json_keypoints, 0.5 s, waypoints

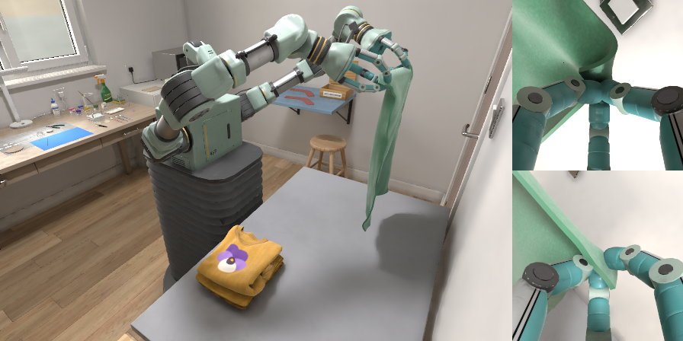R 642 -3 1301, 83 36 -42, 44 -89 10, 0, tips 0 -5 147, 11 7 146, -4 4 148. L 641 225 1302, 86 -27 -44, 38 90 19, 1, tips 0 9 144, 5 0 141, -10 -4 143. Base. Camera 819 -759 1483, -51 70 -50, 82 58 -2
{"right": {"points": [542.3, -46.6, 1351.1, 637.8, 6.0, 1300.0, 646.6, -11.8, 1302.0], "thumb": [0.0, -4.7, 147.3], "index": [10.6, 7.5, 146.5], "middle": [-3.9, 3.8, 148.1]}, "left": {"points": [537.9, 257.1, 1354.7, 644.7, 233.9, 1304.1, 636.8, 215.2, 1300.1], "thumb": [0.0, 9.0, 143.6], "index": [5.1, 0.2, 141.1], "middle": [-10.2, -4.1, 143.0]}, "base": [0.0, 0.0, 0.000]}

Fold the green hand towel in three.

{"right": {"points": [542.1, -47.3, 1351.3, 629.6, 21.4, 1298.4, 654.3, -28.6, 1304.0], "thumb": [0.0, 21.6, 129.2], "index": [-19.7, -11.5, 121.6], "middle": [28.9, -16.7, 117.3]}, "left": {"points": [537.6, 257.5, 1355.0, 646.8, 239.9, 1305.6, 634.2, 210.3, 1299.2], "thumb": [0.0, -8.7, 132.3], "index": [-15.1, 8.8, 125.5], "middle": [14.4, 8.9, 125.5]}, "base": [0.0, -0.1, 0.000]}
